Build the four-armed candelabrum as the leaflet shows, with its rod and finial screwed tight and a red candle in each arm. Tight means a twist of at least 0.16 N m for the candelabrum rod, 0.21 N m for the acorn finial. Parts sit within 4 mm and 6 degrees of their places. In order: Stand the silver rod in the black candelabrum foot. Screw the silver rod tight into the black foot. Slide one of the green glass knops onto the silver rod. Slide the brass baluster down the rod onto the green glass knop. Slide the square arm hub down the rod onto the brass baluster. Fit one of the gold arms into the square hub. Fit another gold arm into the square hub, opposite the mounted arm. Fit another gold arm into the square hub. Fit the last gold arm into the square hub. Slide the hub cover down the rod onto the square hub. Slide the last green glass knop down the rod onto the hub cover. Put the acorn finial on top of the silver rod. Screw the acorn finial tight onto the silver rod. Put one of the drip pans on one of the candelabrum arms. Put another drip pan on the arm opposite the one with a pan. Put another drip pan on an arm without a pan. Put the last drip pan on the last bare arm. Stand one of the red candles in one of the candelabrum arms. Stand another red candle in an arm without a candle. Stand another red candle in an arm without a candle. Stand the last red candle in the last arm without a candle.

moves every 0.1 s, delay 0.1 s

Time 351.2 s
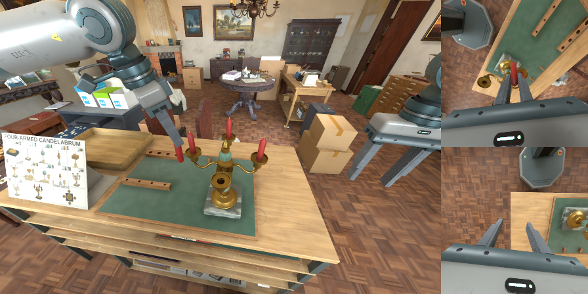C537 R598577314500600500404500528067e659527259 L472560334522596517448497585019e374515308

L562490459500519499500e551480524
L560491460500519499500e551482522
L554493463500517499500e550484519
L539501473500513499500
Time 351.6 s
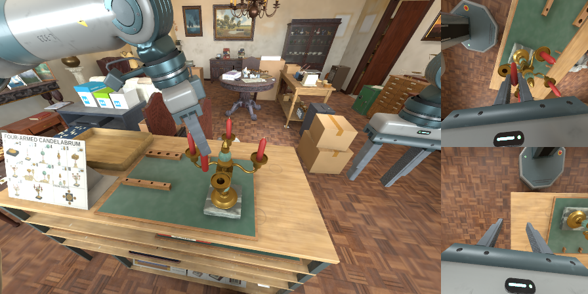C537 R598577314500600500404500528067e659527258 L490558323524596513466496594019e390507316

L523509483
L509510492
hold
L499502498500501500500
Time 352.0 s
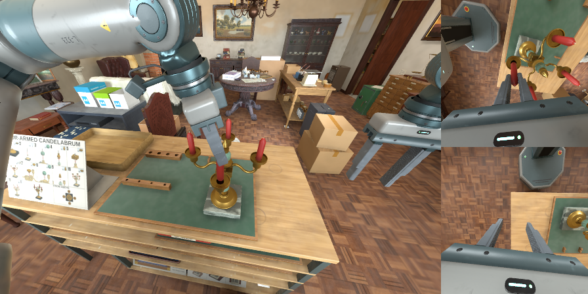C537 R597577314500600500404500528067e658527259 L501559316526596510476496597019e399506320

hold
hold
L499499499
L498500500
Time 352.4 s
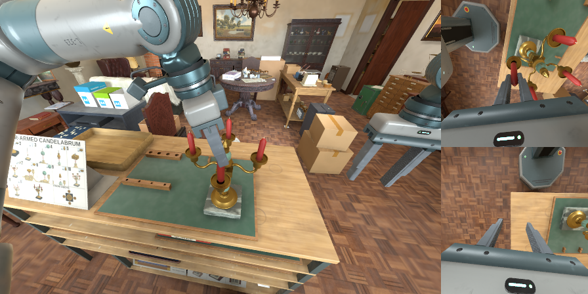C537 R598577314500600500404500528067e659527258 L501560315526596509477497597019e400506320

L498502500
L498505500499500500500
L499507500
L499508500
